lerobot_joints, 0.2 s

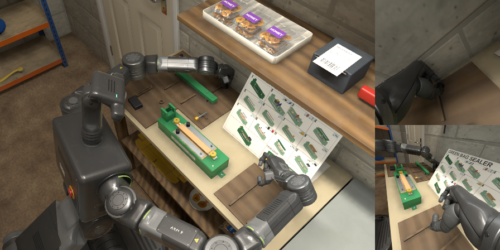R joints 118 64 -102 76 148 -75 -36, 525 -304 946, -28 44 -85, 64 75 18, 21, tips 16 22 106, 17 72 108, 6 43 74, -10 40 66, -22 39 59. L joints 98 28 -84 63 51 -61 53, 760 207 824, 13 2 -99, -98 -17 -13, 4, tips 15 -30 125, 16 -55 126, 6 -43 68, -9 -40 60, -21 -40 55. Torso joints 153. Base. Camera -14 -746 2000, 32 55 -77, 86 -51 0
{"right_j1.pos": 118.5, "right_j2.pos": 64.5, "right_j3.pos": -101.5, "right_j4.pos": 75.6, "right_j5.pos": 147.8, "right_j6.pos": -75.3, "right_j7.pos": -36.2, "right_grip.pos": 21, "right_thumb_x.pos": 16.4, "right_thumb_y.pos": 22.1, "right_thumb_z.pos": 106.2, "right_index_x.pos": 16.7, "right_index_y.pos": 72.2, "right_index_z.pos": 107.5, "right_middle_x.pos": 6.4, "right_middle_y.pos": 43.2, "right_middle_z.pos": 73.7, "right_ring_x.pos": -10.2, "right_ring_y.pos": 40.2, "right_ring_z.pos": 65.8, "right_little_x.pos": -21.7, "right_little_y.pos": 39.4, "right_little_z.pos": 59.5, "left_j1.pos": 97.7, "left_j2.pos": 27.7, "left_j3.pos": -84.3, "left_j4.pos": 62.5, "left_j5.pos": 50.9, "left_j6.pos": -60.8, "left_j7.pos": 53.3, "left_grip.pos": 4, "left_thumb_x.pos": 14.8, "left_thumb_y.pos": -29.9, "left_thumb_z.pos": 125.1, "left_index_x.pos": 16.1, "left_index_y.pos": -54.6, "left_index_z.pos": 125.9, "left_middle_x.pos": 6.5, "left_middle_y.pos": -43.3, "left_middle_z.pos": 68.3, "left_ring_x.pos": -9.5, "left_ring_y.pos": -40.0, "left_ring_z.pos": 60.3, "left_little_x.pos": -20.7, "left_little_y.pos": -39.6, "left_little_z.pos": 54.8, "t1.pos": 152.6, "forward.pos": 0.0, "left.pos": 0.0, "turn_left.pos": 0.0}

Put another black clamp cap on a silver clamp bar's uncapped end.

{"right_j1.pos": 118.5, "right_j2.pos": 64.4, "right_j3.pos": -101.5, "right_j4.pos": 75.5, "right_j5.pos": 147.8, "right_j6.pos": -75.4, "right_j7.pos": -36.1, "right_grip.pos": 21, "right_thumb_x.pos": 16.4, "right_thumb_y.pos": 22.1, "right_thumb_z.pos": 106.2, "right_index_x.pos": 16.2, "right_index_y.pos": 71.8, "right_index_z.pos": 107.4, "right_middle_x.pos": 6.4, "right_middle_y.pos": 43.8, "right_middle_z.pos": 73.1, "right_ring_x.pos": -10.2, "right_ring_y.pos": 40.2, "right_ring_z.pos": 65.9, "right_little_x.pos": -21.5, "right_little_y.pos": 39.5, "right_little_z.pos": 59.5, "left_j1.pos": 97.7, "left_j2.pos": 27.6, "left_j3.pos": -84.2, "left_j4.pos": 62.4, "left_j5.pos": 51.0, "left_j6.pos": -60.9, "left_j7.pos": 53.1, "left_grip.pos": 0, "left_thumb_x.pos": 15.9, "left_thumb_y.pos": -45.5, "left_thumb_z.pos": 121.1, "left_index_x.pos": 18.2, "left_index_y.pos": -42.7, "left_index_z.pos": 121.7, "left_middle_x.pos": 6.5, "left_middle_y.pos": -43.3, "left_middle_z.pos": 66.1, "left_ring_x.pos": -9.6, "left_ring_y.pos": -40.2, "left_ring_z.pos": 58.8, "left_little_x.pos": -20.6, "left_little_y.pos": -39.6, "left_little_z.pos": 53.4, "t1.pos": 152.2, "forward.pos": 0.1, "left.pos": 0.0, "turn_left.pos": 0.0}
